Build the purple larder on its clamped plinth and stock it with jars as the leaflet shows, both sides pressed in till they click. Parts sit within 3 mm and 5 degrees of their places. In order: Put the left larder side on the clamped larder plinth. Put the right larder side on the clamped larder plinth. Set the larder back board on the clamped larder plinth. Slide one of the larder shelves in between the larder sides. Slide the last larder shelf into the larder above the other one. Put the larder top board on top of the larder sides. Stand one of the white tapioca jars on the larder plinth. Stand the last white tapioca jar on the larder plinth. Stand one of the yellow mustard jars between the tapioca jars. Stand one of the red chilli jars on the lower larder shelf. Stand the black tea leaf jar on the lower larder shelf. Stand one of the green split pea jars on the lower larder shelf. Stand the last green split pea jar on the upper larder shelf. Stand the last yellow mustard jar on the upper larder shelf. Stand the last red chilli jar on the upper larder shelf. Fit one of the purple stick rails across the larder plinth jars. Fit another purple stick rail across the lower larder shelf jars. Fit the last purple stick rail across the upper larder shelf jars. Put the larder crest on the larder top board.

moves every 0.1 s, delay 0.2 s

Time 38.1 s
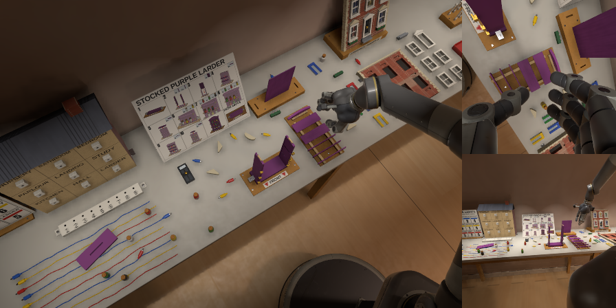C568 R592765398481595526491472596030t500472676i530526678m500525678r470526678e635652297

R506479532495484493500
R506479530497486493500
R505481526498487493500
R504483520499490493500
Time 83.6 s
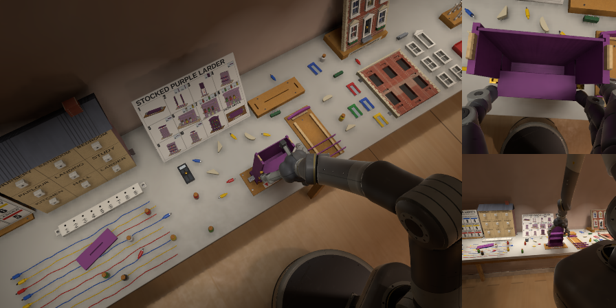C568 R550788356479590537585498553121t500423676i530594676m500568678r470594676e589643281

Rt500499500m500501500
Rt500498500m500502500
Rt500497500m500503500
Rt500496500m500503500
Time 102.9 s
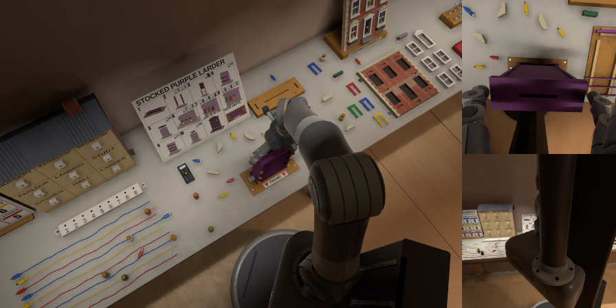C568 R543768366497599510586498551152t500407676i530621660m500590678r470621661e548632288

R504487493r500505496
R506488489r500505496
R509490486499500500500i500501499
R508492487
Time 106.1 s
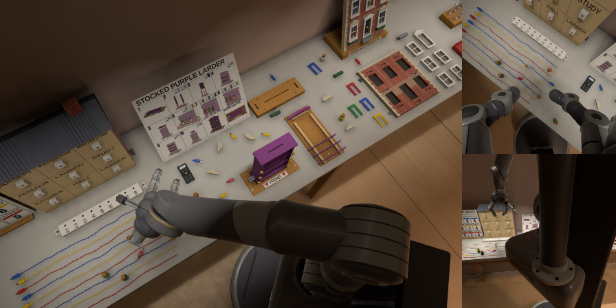C568 R440741300458589517540501592043t500459676i530625657m500526678r470625657e552628266

R479501489501496503500t500506499i500498502m500489497r500498502
R490500495t500503500i500499500m500501500r500500499
Rt500505499i500499501m500494498r500499501
Rt500503500i500500499m500505501r500500499
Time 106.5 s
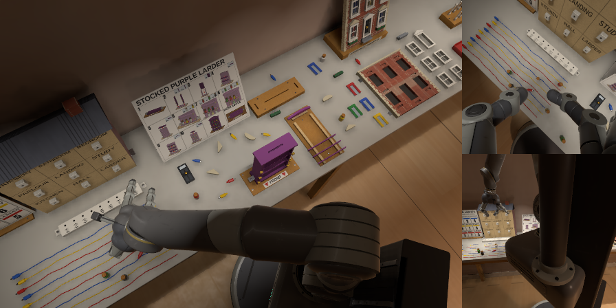C568 R427741293453587516532500595027t500470676i530624657m500520677r470624657e543629267

Ri500504496r500504497
Ri500504496r500503497
Ri500503497
R500500501i500503497r500501499
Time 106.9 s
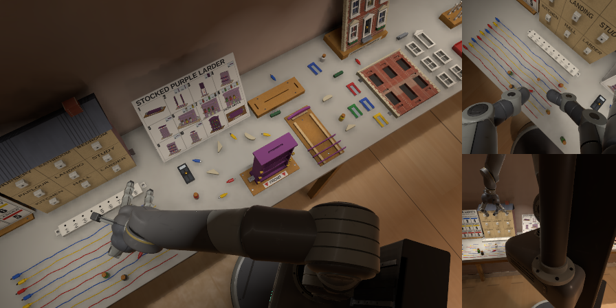C568 R427740293453587516532500595026t500473675i530621660m500523677r470623659e543629267

hold
Ri500503497
hold
Ri500503497
Ri500503497
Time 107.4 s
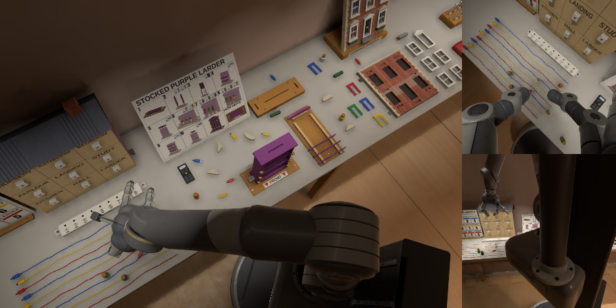C568 R427740294453587516532500595027t500473676i530619662m500524678r470625657e543629267

R500501500501499500500i500503497
R500501500502497499500i500503497
R499503500503493497500i500503497
R498505499506489496500
R498508499509485494500
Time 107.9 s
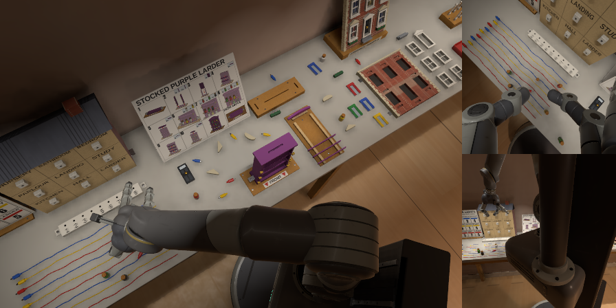C568 R427741293453587516529498596027t500473676i530617664m500524678r470625657e542629267

R498510498511481492500
R497511498512477490500i500506495
R497511497513475489500
R497512497514475489500
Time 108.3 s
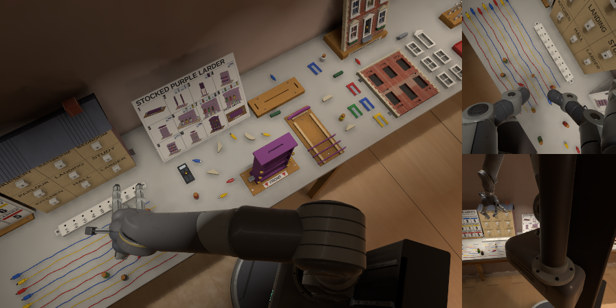C568 R425745293460590518497479598027t500473676i530616665m500524678r470625657e537631269

R497512497513474490500i500505496
R497513497512474489500i500505496
R497513498513474489500i500505496
R497512498512474488500i500504496e484507506
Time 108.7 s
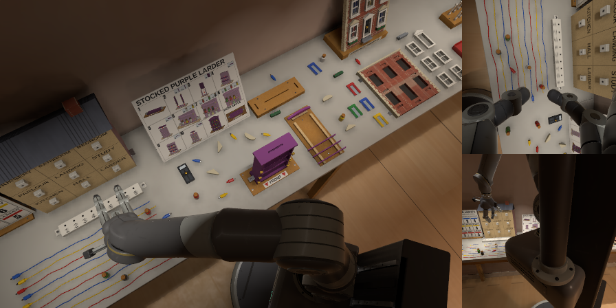C568 R425750292466592521460466585027t500473676i530620662m500524678r470625657e532633270

R497512497512474488500
R497512498512474488500
R497512497511474488500
R497512497511475488500
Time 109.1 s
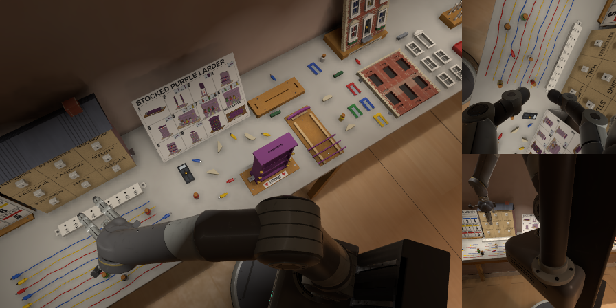C568 R423756291474593526424464554027t500473676i530624658m500524678r470625657e524636272

R497513497511475487500
R497512497510474487500
R497513498510474486500
R497513497510474486500
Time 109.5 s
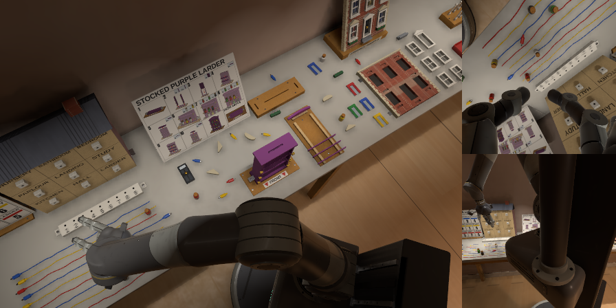C568 R422761290481593532404476513027t500473676i530624657m500524678r470625657e517640272

R497513496510474486500
R497512497509475486500
R497512498509475485500
R497513498509474485500
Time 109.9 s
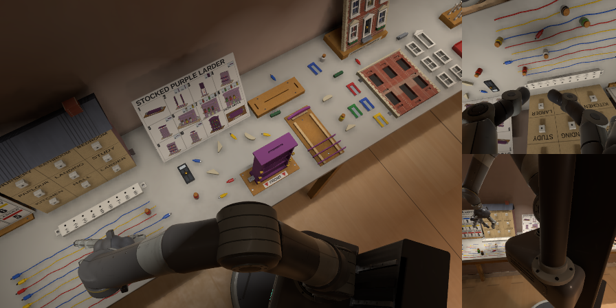C568 R421767288487591539404499471027t500473676i530624657m500524678r470625657e509644272

R497513497509475485500
R498513497509475484500
R497513497509475483500
R497513497509476483500
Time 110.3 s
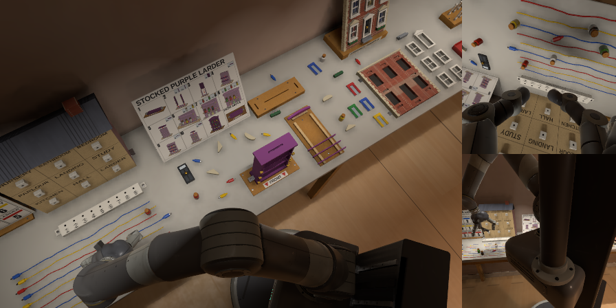C568 R420773288492588547426526438027t500473676i530624657m500524678r470625657e502649270

R497513496509476483500
R498513497509476483500
R498513497508476482500e486515494
R497513497508476482500
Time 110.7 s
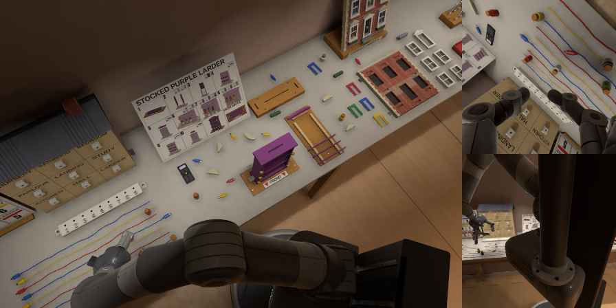C568 R418779286495583556464550422027t500473676i530624657m500524678r470625657e495656267

R497513498508477482500
R497513497509478481500
R497514497509478480500
R498514497508478480500
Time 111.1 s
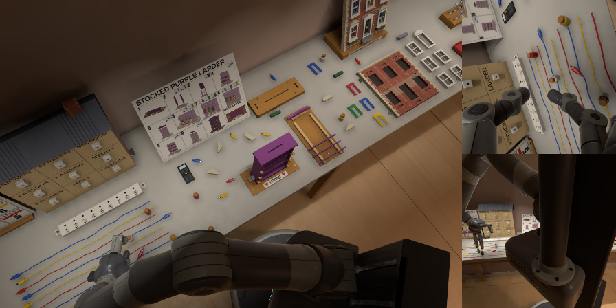C568 R417784285497577564510564424027t500473676i530624657m500524678r470625657e489662263

R498513497508478480500
R498513497509479479500
R497514496509479479500
R497515497509480479500
